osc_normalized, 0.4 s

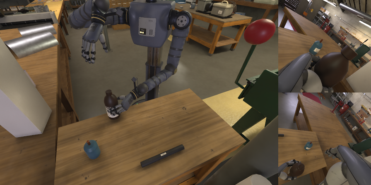R 570 -74 416, 0 0 -100, 100 0 0, 96, tips 15 -12 123, 21 106 124, 4 106 125, -13 107 122, -28 104 102. L 599 -43 112, 37 -89 -26, -92 -38 0, 74, tips 12 -10 124, 20 -102 126, 3 -95 125, -13 -97 122, -27 -94 107. Camera 1035 340 699, -68 -31 -67, -40 92 -2

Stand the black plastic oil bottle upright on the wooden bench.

[0.000, 0.000, 0.000, 0.000, 0.000, 0.000, -1.00, 0.000, 0.000, 0.000, 0.000, 0.000, 0.000, 0.000, 0.000, 0.000, 0.000, 0.000, 0.000, 0.000, 0.000, 0.000, 0.000, 0.003, 0.082, 0.000, 0.000, 0.000, -0.22, 0.010, -0.003, 0.000, 0.000, 0.000, 0.000, 0.001, -0.008, 0.001, 0.000, 0.000, 0.000, 0.002, -0.008, -0.002]
